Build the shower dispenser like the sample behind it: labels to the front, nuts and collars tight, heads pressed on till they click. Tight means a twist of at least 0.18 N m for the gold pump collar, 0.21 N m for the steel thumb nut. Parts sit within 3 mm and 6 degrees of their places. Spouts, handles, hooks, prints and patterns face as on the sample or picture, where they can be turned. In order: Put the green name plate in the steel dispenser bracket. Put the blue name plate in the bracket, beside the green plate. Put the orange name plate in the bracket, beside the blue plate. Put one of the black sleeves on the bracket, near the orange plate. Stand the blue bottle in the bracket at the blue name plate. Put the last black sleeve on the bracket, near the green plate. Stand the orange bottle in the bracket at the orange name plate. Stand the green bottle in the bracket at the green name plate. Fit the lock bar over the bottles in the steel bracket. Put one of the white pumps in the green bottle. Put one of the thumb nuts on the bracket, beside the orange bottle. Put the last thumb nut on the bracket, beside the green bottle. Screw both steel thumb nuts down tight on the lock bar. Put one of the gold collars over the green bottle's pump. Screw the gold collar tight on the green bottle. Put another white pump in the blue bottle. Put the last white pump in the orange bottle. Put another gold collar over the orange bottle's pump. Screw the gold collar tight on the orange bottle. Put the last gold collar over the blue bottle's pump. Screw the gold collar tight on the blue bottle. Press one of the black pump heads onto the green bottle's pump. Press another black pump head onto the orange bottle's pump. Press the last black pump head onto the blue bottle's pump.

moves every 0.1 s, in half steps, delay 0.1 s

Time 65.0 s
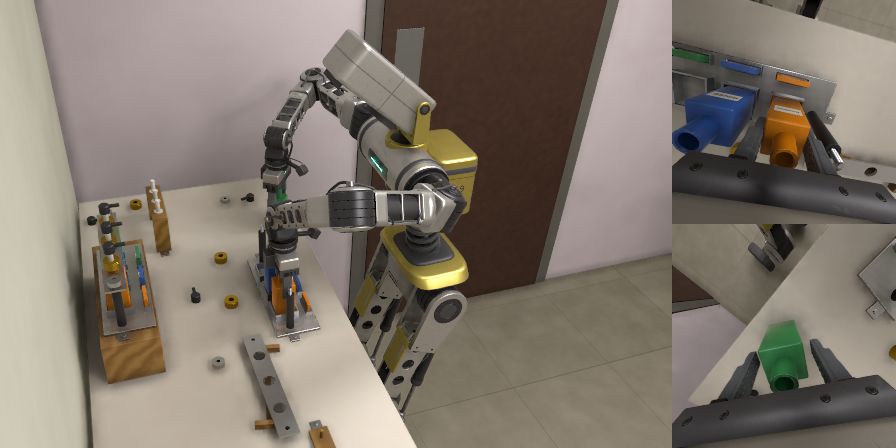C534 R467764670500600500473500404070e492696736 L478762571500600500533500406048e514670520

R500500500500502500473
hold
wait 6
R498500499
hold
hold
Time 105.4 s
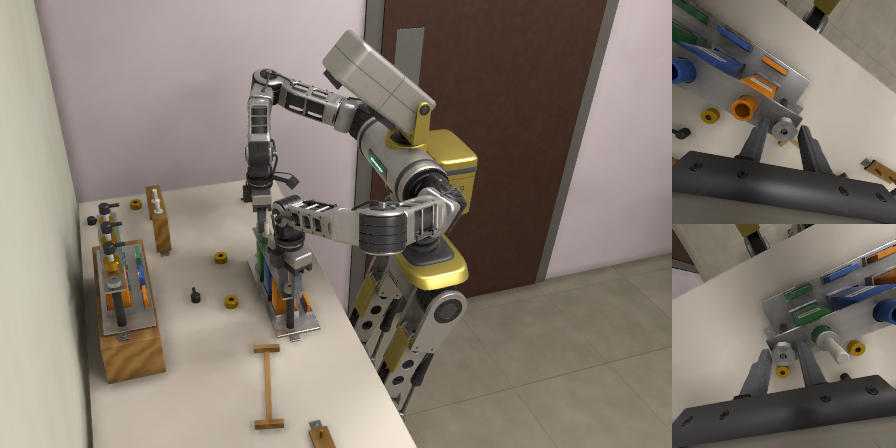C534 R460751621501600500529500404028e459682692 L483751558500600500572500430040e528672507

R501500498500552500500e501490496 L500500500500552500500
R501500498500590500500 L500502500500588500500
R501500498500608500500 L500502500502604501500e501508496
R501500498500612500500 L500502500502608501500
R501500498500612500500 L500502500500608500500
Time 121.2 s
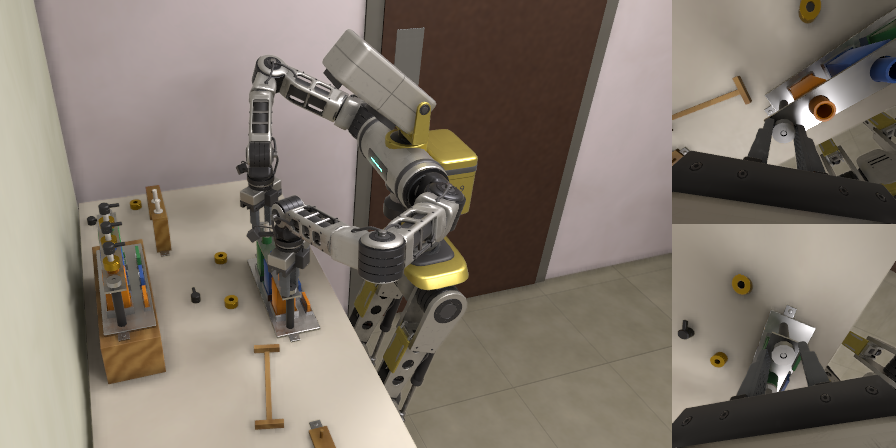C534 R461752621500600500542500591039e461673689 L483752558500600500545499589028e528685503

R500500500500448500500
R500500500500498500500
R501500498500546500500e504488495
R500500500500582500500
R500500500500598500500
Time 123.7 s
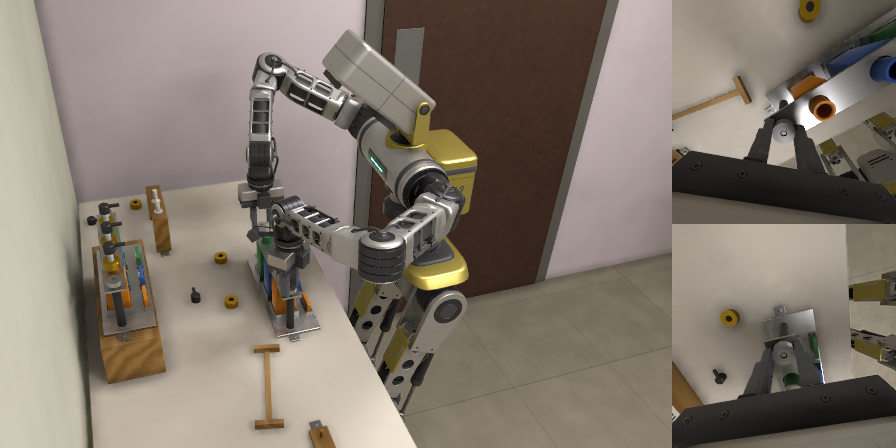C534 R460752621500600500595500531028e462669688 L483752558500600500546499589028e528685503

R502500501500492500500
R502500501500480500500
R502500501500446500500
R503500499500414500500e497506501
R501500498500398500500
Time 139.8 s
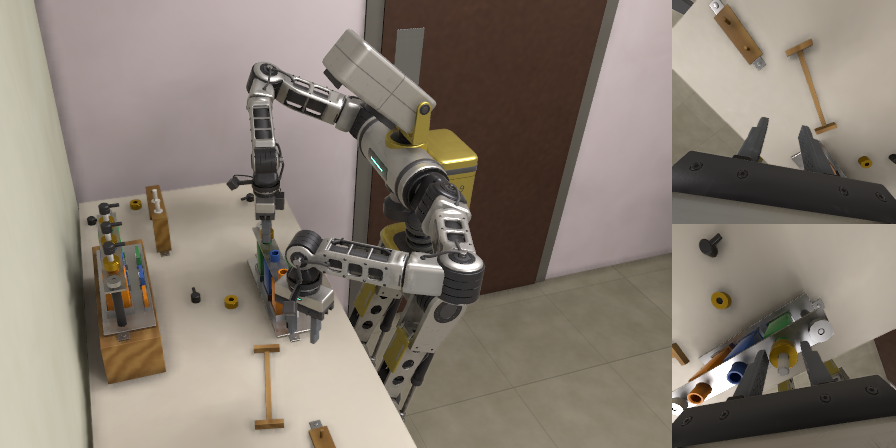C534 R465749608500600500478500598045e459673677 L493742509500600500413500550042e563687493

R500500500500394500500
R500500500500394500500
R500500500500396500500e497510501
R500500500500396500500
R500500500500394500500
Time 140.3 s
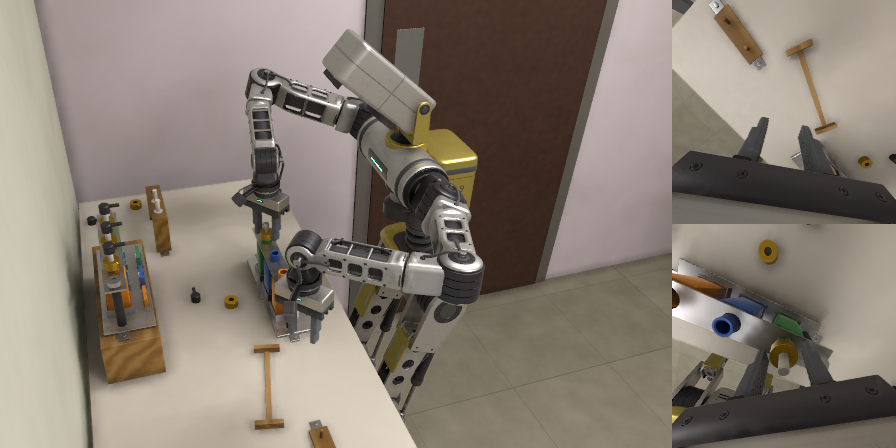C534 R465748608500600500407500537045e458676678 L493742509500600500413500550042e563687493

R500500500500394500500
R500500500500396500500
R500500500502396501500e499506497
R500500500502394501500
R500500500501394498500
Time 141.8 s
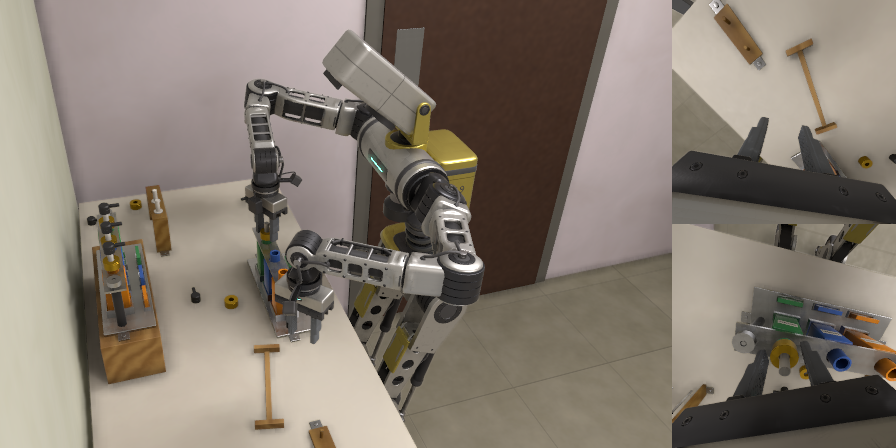C534 R465748608500600500583500444045e456685680 L493742509500600500413500550042e563688493

R502500501502446501500
R500500500502498501500
R501500498500550500500e501490496
R500500500500586500500
R500500500500602500500
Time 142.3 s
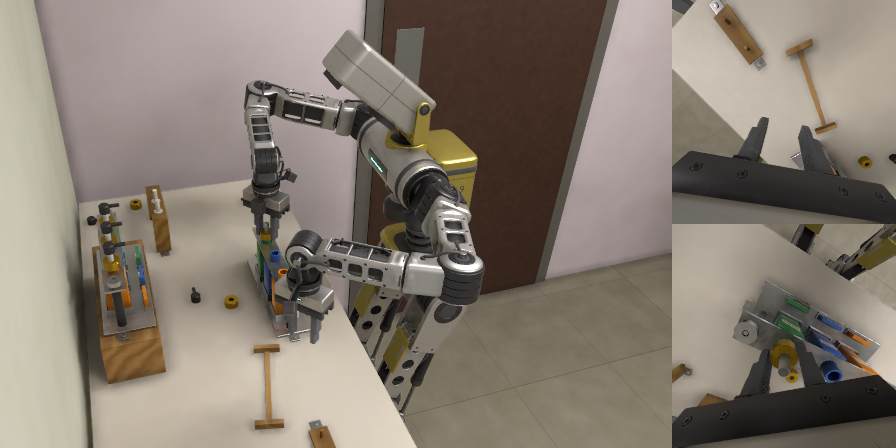C534 R465749608500600500577500436034e456684679 L493742509500600500413500550042e563687493

R500500500500606500500
R500500500500606500500
R500500500499604502500e503486499
R500500500499604502500
R500500500500606500500
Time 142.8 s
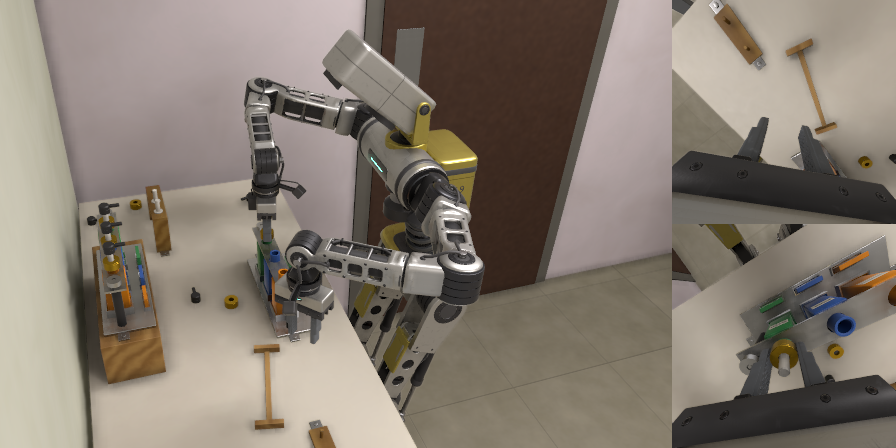C534 R465749608500600500490500400034e456682679 L493742509500600500413500550042e563688493

R498500499500606500500
R499500502500606500500e503486499
R499500502499606502500
R500500500499604502500
R500500500500604500500
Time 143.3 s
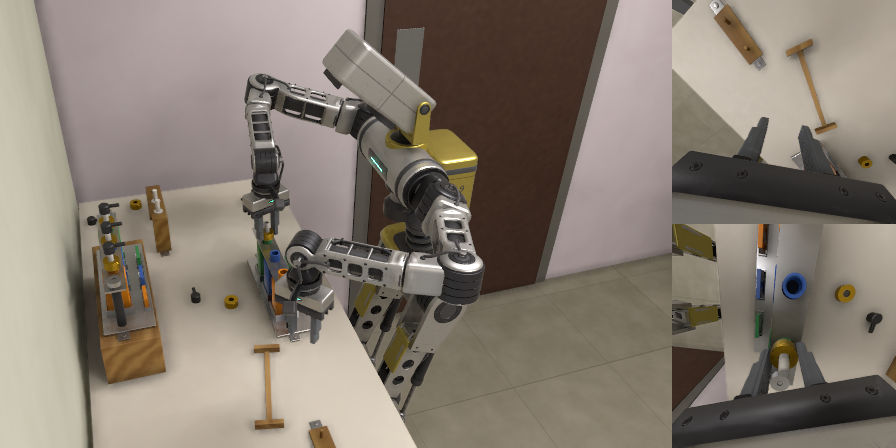C534 R465749608500600500412500452034e457680679 L493742509500600500413500550042e563687493

R498500499500606500500e503486497
R500500500500606500500
R500500500501606503500
R500500500501604503500
R499500502500604500500e506482496
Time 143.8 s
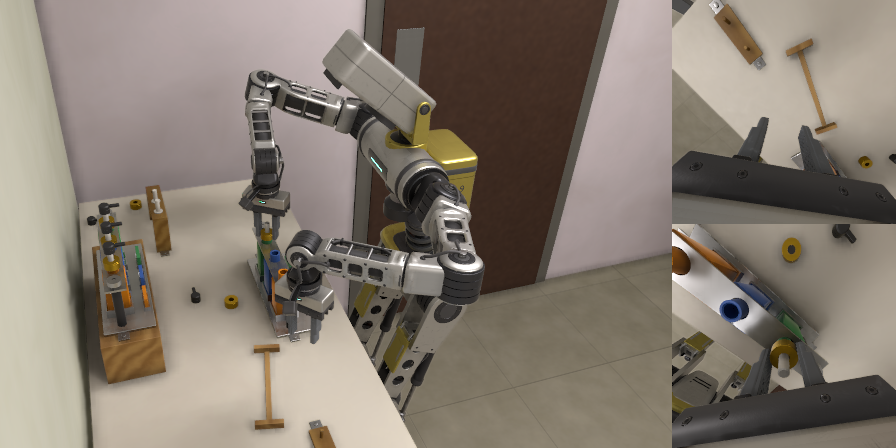C534 R465749608500600500411500546034e457677678 L493742509500600500413500550042e563687493

R499500502500606500500
R500500500502606501500
R500500500502604501500
R499500502502604501500
R499500502500606500500
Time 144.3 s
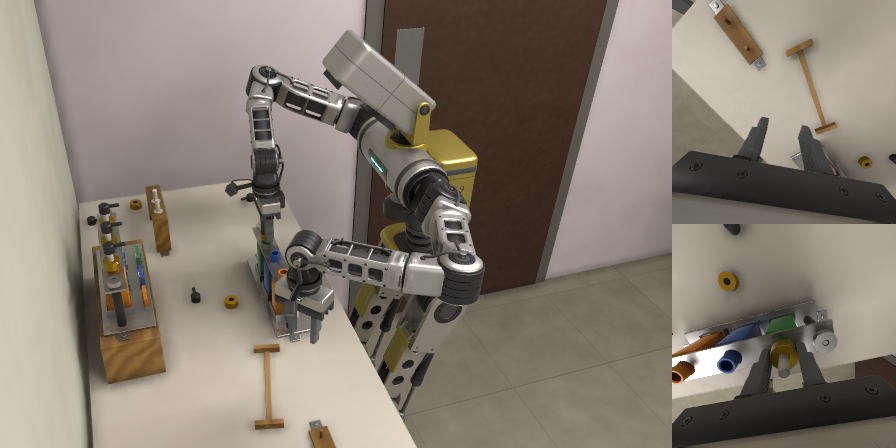C534 R465749608500600500487500599034e459673677 L493742509500600500413500550042e563687493

R499500502502606501500
R500500500502606501500e508478490
R500500500502606501500
R500500500502604501500
R499500502500598500500
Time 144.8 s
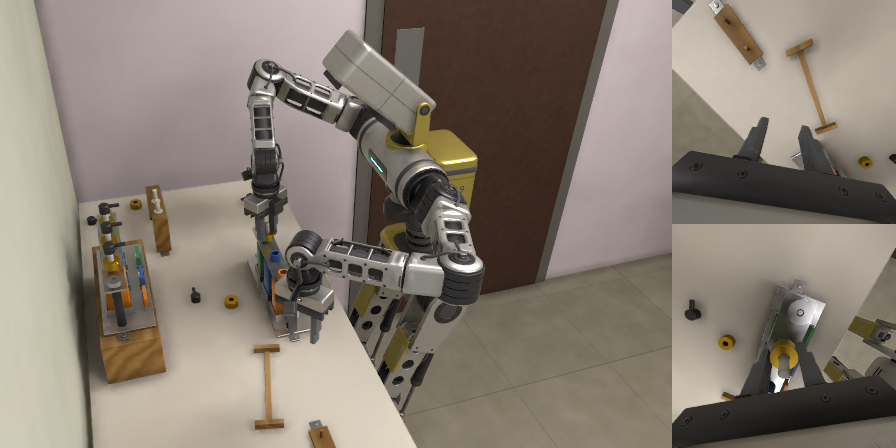C534 R465749608500600500575500566034e460668676 L493742509500600500413500550042e563688493

R499500502500562500500
hold
R500500500502504501500
hold
hold
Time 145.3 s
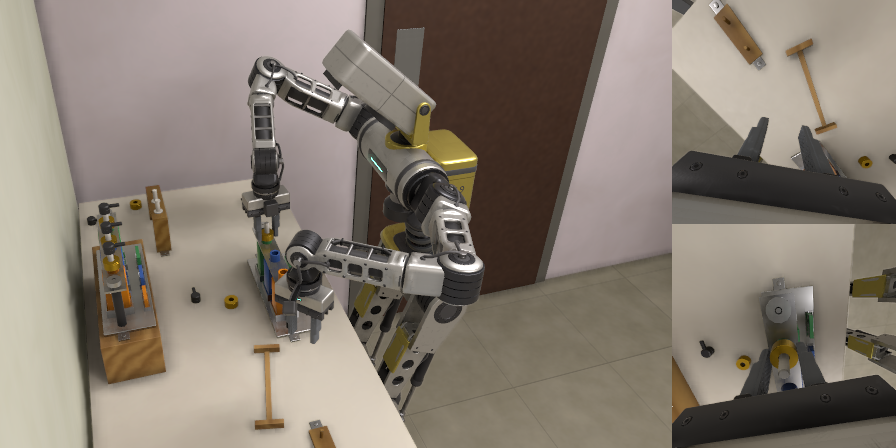C534 R465749608500600500590500543034e461667675 L493742509500600500413500550042e563688493

R500500500500492500511
R500500500500478500500
R502500501500446500500
R500500500500414500500
R500500500502398501500e495512502
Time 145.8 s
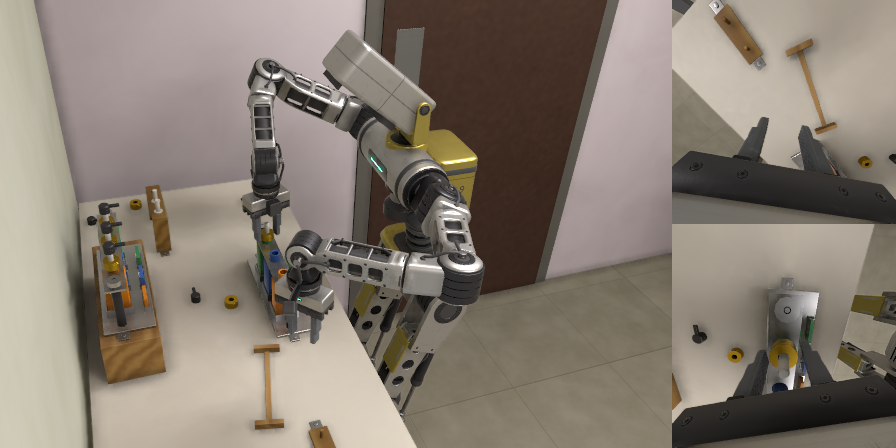C534 R465749608500600500568500573045e460670676 L493742509500600500413500550042e563688493

R500500500502396501500
R500500500500394500500
R500500500500394500500
R500502500500396500500
R500500500501396498500e497510503
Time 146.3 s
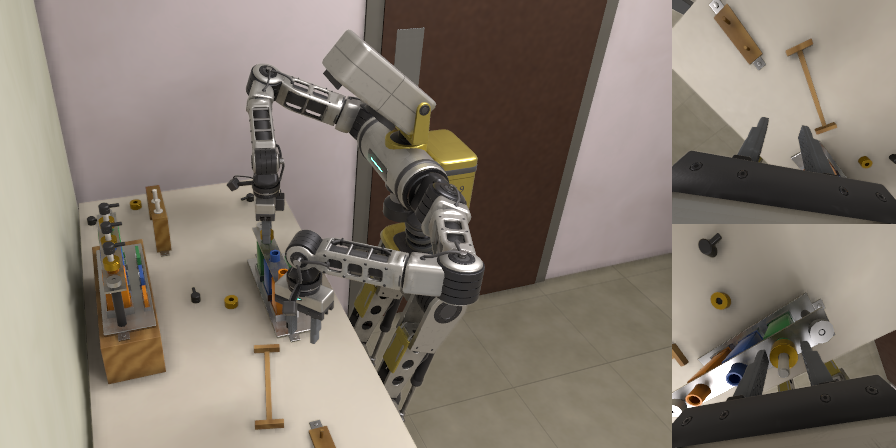C534 R465749608499600500478500598045e458674677 L493742509500600500413500550042e563688493

R500500500501394498500
R500500500500394500500
R500500500500396500500
R500500500500396500500
R500500500500394500500e497510501
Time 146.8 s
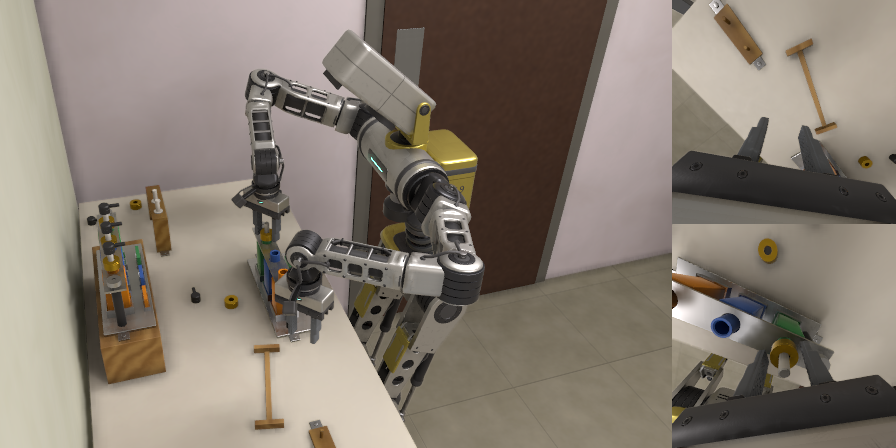C534 R465749609500600501407500537045e457678678 L493742509500600500413500550042e563688493

R500500500500394500500
R500500500500396500500
R500502500501396498500
R500500500501394498500e498508499
R500500500500394500500
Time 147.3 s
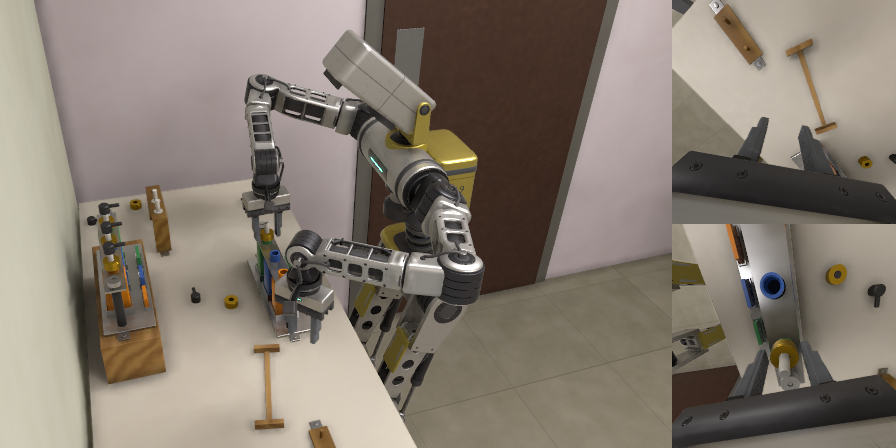C534 R465749608500600501417500444045e457681678 L493742509500600500413500550042e563687493

R500500500500396500500
R500500500500396500500
R498500499500396500500e499506504
R500500500500394500500
R500500500500394500500
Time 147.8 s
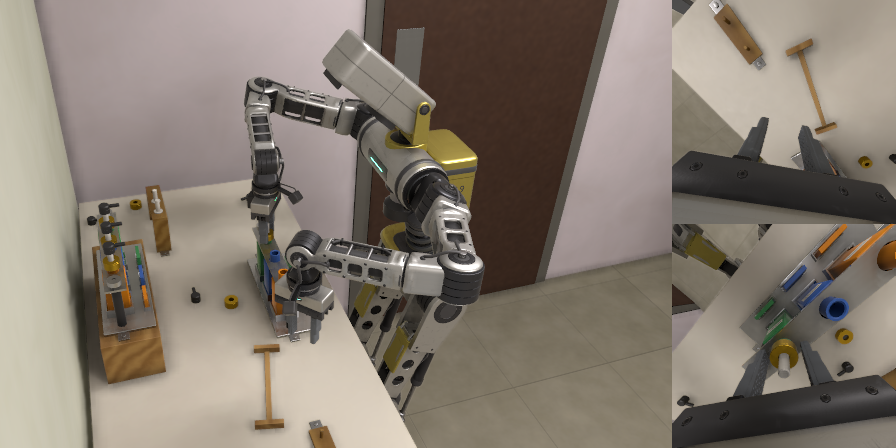C534 R465749608499600500500500400045e456683679 L493742509500600500413500550042e563687493

R500500500501394498500
R500500500501396498500e499502502
R500500500500396500500
R500500500500394500500
R500500500500402500478
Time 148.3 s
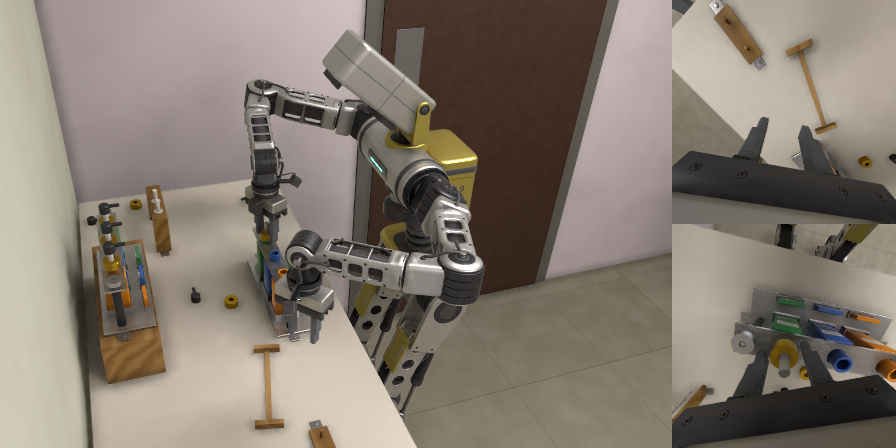C534 R465749608500600500583500444045e456685679 L493742509500600500413500550042e563687493

R500500500500446500500
R500500500500498500500
R500500500500550500500
R500500500500586500500e502490494
R500500500502602501500
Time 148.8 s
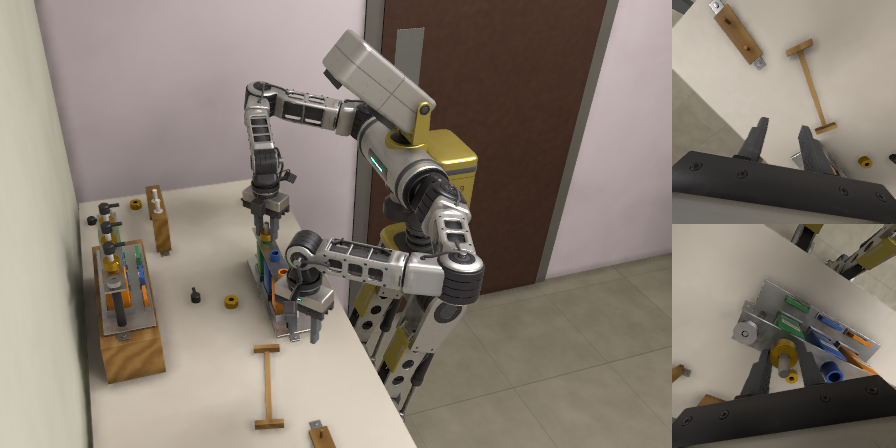C534 R465749608500600500577500436033e456685679 L493742509500600500413500550042e563687493

R500500500500606500500
R500500500499606502500
R500500500499606502500e502488501
R500500500500604500500
R500500500500604500500
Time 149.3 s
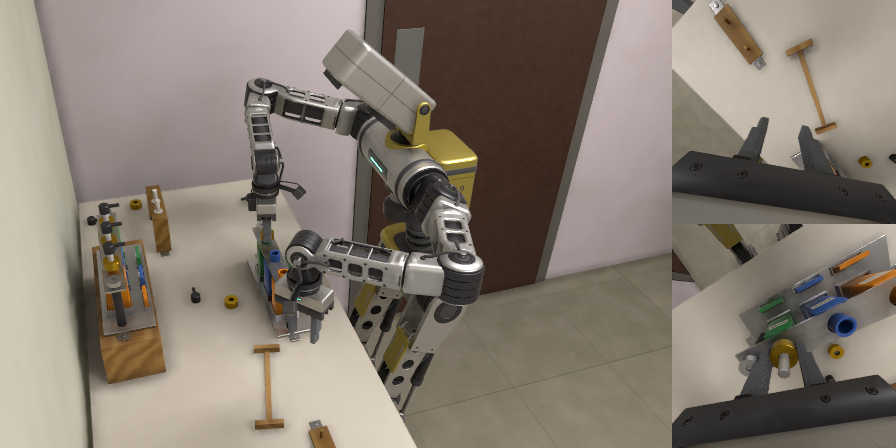C534 R465749608500600500490500400033e456683679 L493742509500600500413500550042e563687493

R500500500500606500500
R500500500500606500500e503486499
R500500500500606500500
R500500500500606500500
R500500500500604500500
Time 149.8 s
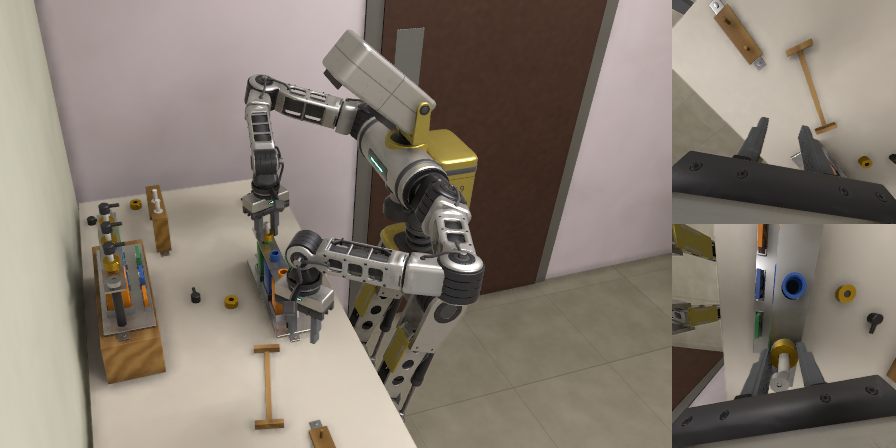C534 R465750608500600500412500453033e457680679 L493742509500600500413500550042e563687493

R500500500502604501500e503484499
R500500500502606501500
R499500502500606500500
R499502502499606502500
R500500500502604501500
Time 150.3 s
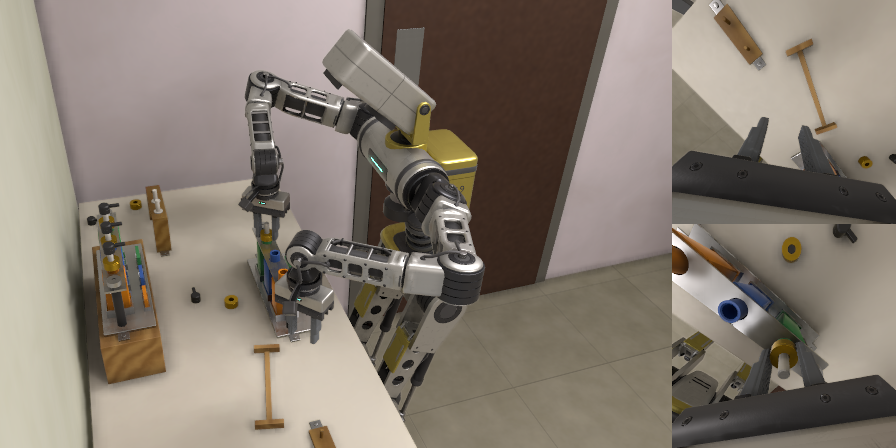C534 R465750608500600500411500546033e457678678 L493742509500600500413500550042e563687493

R500502500502604501500e505482493
R500502500500606500500
R499502502500606500500
R500500500502606501500
R500502500502604501500
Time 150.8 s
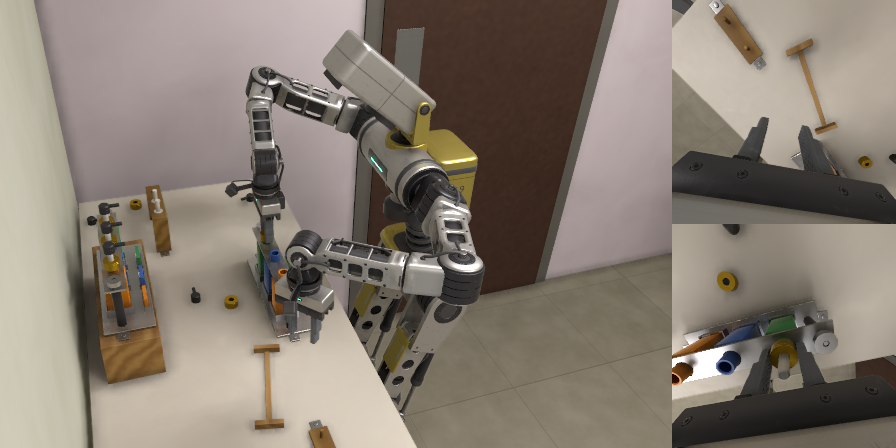C534 R465750608500600500488500599033e458674677 L493742509500600500413500550042e563687493

R500502500500604500500e506480494
R499500502500606500500
R500500500500608500500
R500500500500610500500
R500500500500602500500
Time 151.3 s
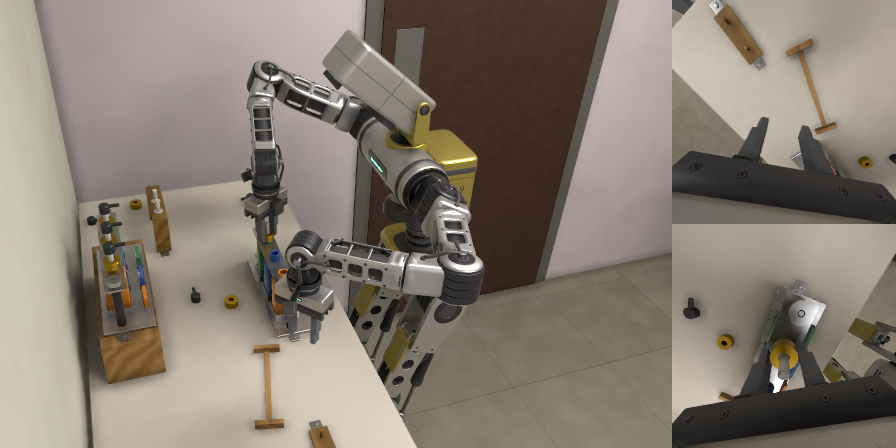C534 R465750608500600500574500567034e460669676 L493742509500600500413500550042e563688493

R499500502500566500500
R500500500500528500500
R500500500
hold
R500500500500502500513
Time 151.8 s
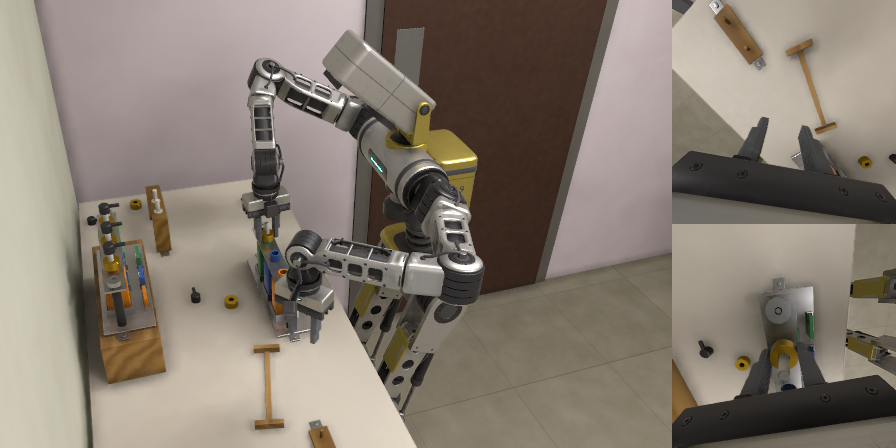C534 R465750608500600500590500544034e460668675 L493742509500600500413500550042e563687493

hold
hold
hold
R500496500
R500476500
R497452501
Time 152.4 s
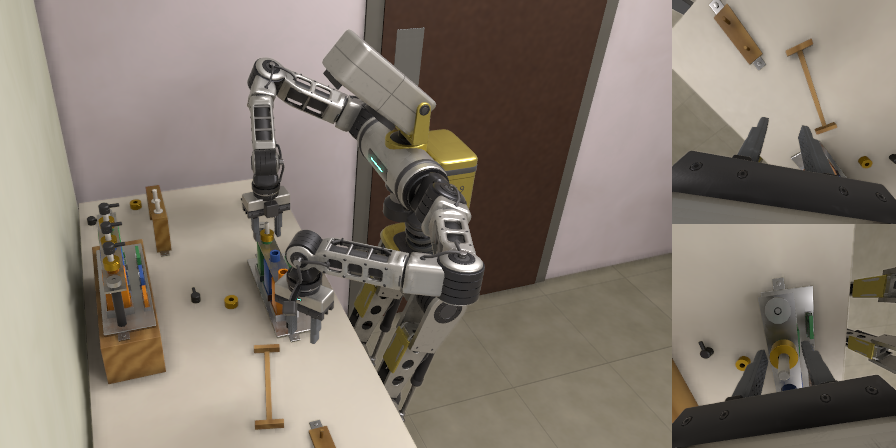C534 R465749609500600500590500543047e461667676 L493742509500600500413500550042e563687493

R490430509500496500500
R478424520500492500483
R453450543500484500500
R431484565500476500500
R420502576501472498500
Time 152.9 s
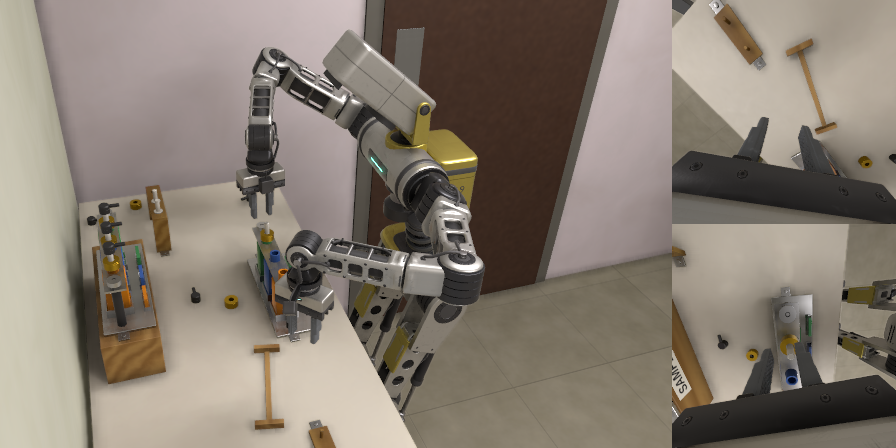C534 R458734615499600500586501551030e464665688 L493742509500600500413500550042e563688493

R420504578502472501500e509520560
R420502576502472501500
R421500574500472500500
R420504576500472500500
R419504575500472500500
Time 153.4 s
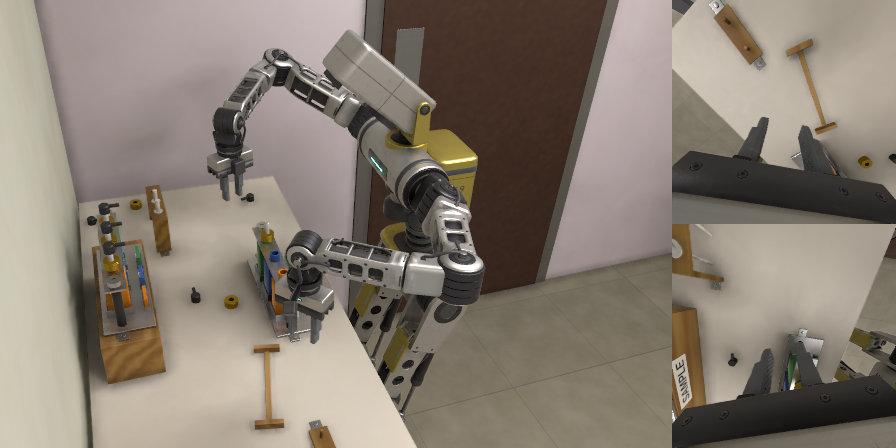C534 R436735636500600500570500571030e466672702 L493742509500600500413500550042e563687493

R421502574500472500500
R419502573501472503500
R420502576501472503500
R424504571500474500500
R443516554500480500500
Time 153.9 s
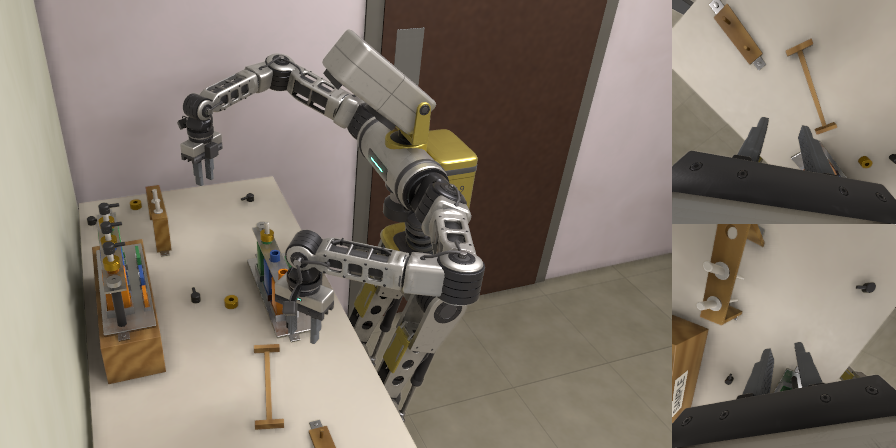C534 R415735656500600500550500586030e466678706 L493742509500600500413500550042e563687493

R463524532501486503500e495508496
R485518514
R497506503
R500502500500500500500
hold
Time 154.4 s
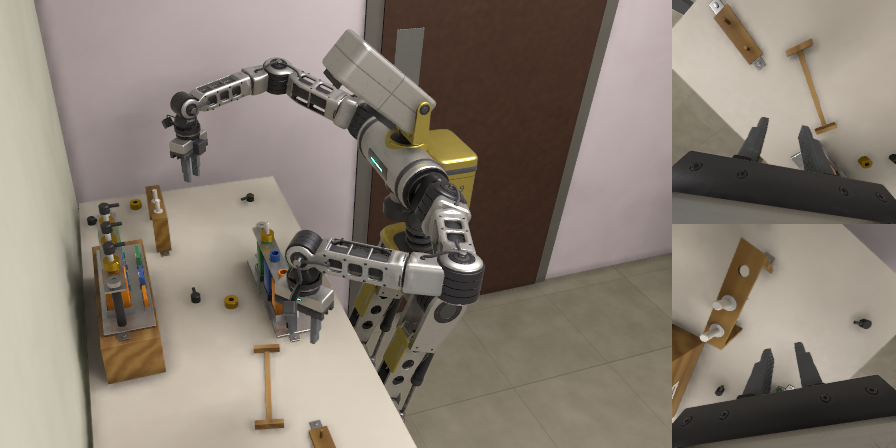C534 R408739662500600500543500590030e465679706 L493742509500600500413500550042e563687493

hold
B501500500
B510500500
B525500500
B540500500
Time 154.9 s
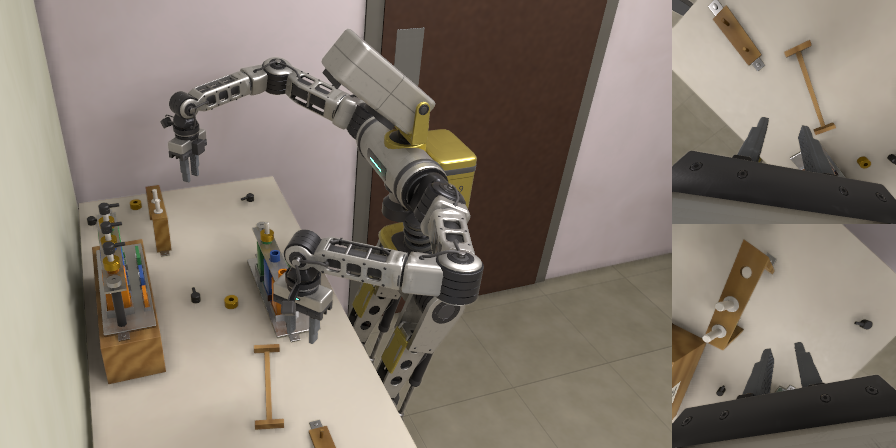C534 R404739661499600500543500590030e461679704 L489741508499600500413500550042e559687491

B548500500
B548500500
B539500499
R502498501 B523500499
hold
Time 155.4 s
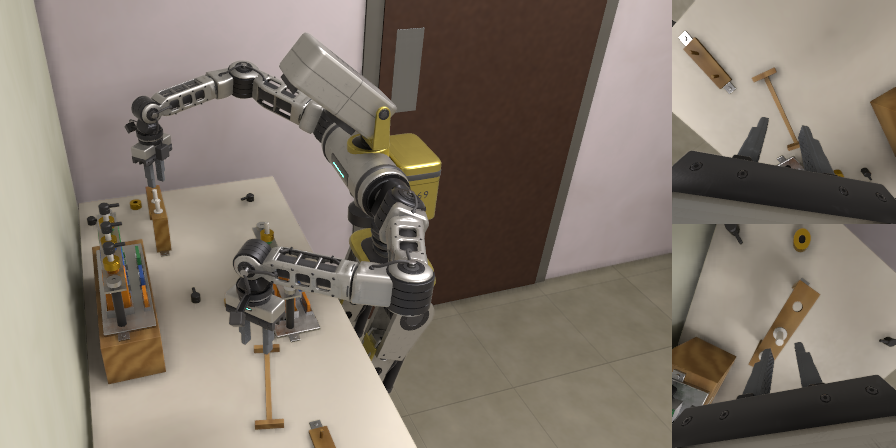C534 R383740654500600500543500590030e441679697 L467742501500600500413500550042e538687484

hold
hold
hold
hold
hold
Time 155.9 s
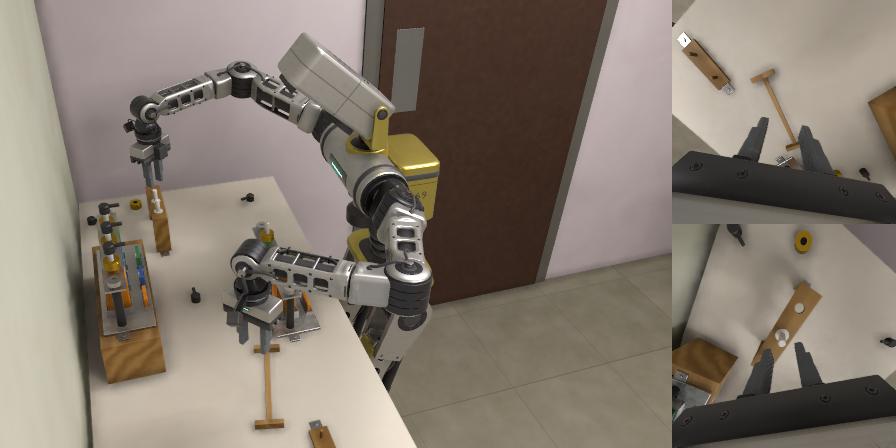C534 R384739654500600500543500590030e441679697 L468742501500600500413500550042e539687484

hold
R496516499
R494532498500498500500
R496548499
R498552499
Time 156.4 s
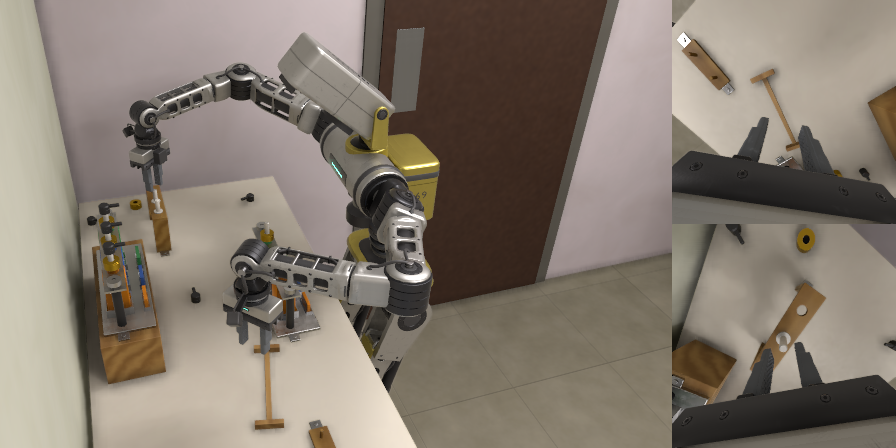C534 R383745654500600500542500591030e440681697 L468742501500600500413500550042e539687484

R500544500
R500528500
R500512500
R500504500
hold
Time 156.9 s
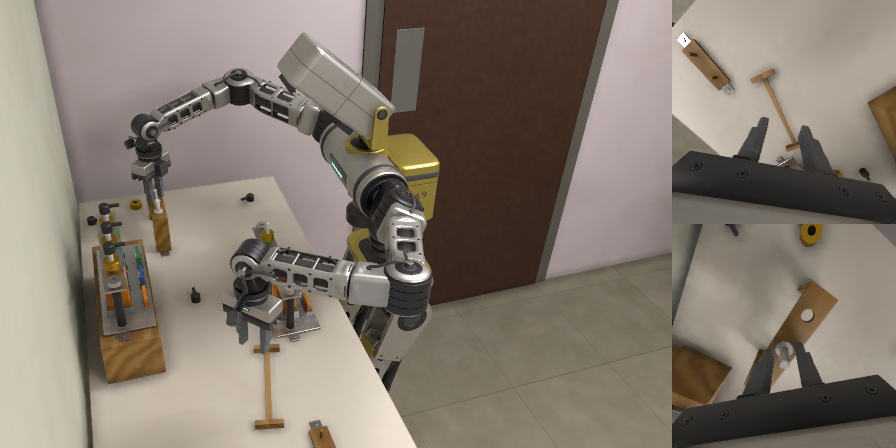C534 R383752654500600500542500591030e439684697 L468742501500600500413500550042e539687484

R500500500500500500478
hold
hold
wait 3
R500478500
R500450500
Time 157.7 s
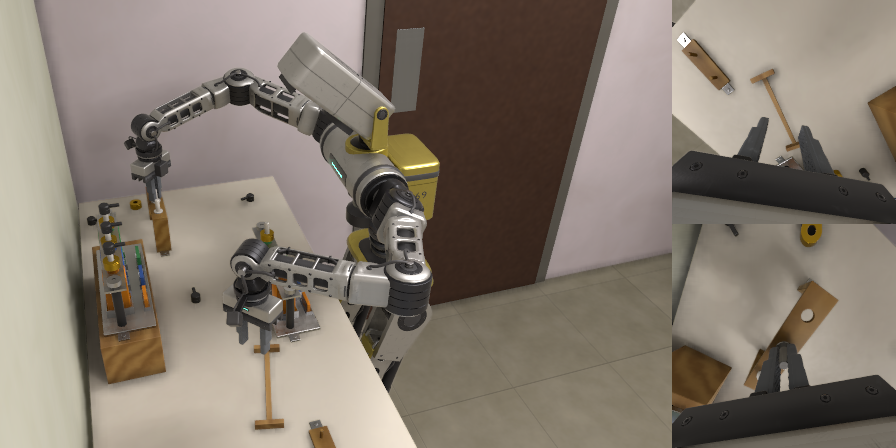C534 R383751654500600500542500591011e439683697 L468742501500600500413500550042e539687484

R500420500
R500402500
R503394497
R512400489500496500500e511458493
R540432470500488500500e513464500
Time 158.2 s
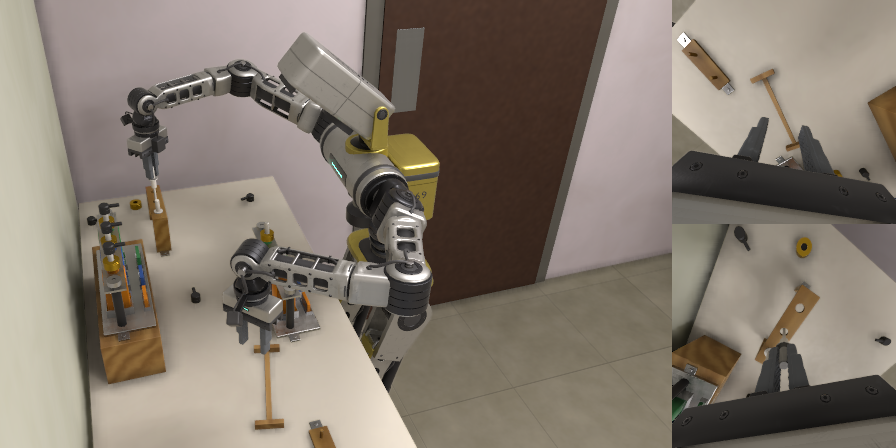C534 R383728653500600500542500591011e442674696 L468742501500600500413500550042e538687484

R570468450501482498500
R587488439501480498500
R588492437500478500500
R588494437500478500500
R588492435498478499500
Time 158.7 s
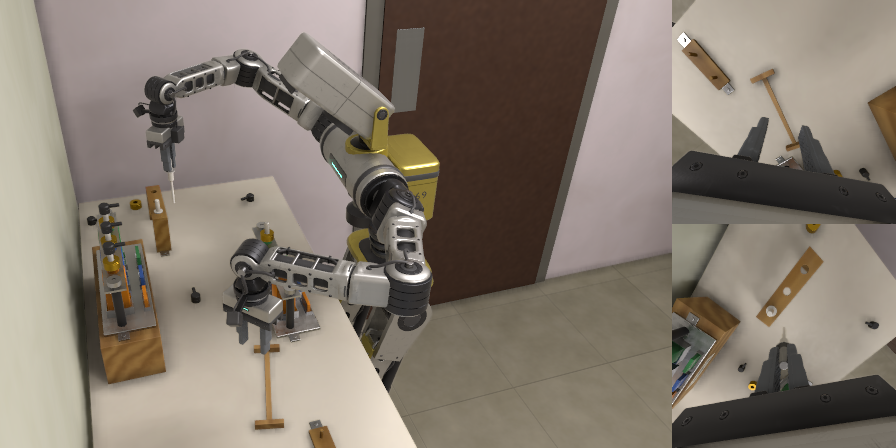C534 R403720639499600500526500597011e444670698 L468742501500600500413500550042e538687484

R588492435498478499500
R588492435501478498500e498476476
R588494435501478498500e497472467
R588492435500478500500
R587492437498478499500
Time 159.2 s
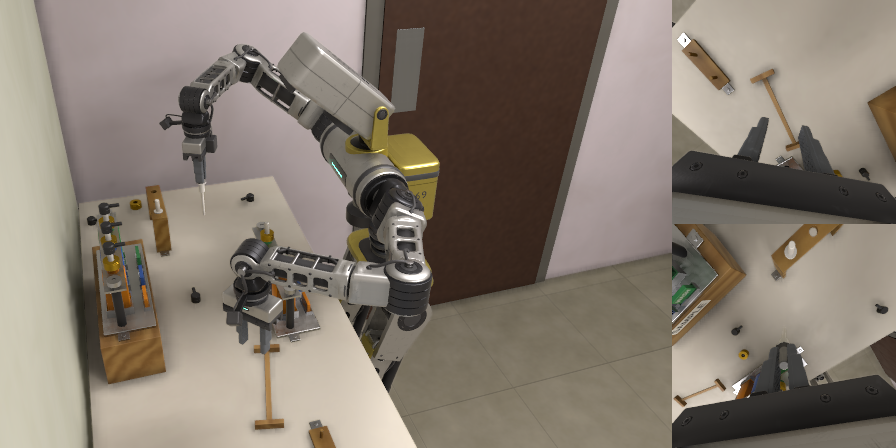C534 R427718622499600500505500600011e444664691 L468742501500600500413500550042e538687484

R586492437499478497500
R588492437501478498500
R588492437500478500500
R587492437498478499500
R588492437499478497500e507470426
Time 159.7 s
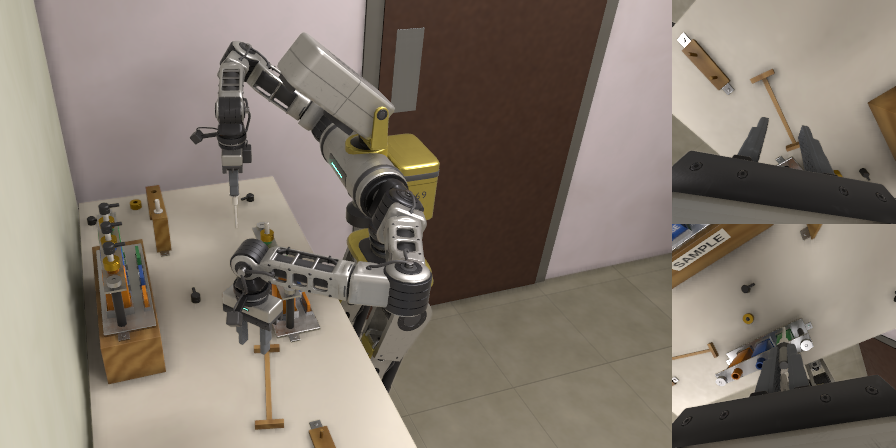C534 R450716605499600500485500599011e443657675 L468742501500600500413500550042e538687484

R586492437501480498500
R582494440500480500500
R563508454498484499500
R539520473498490499500
R517518489
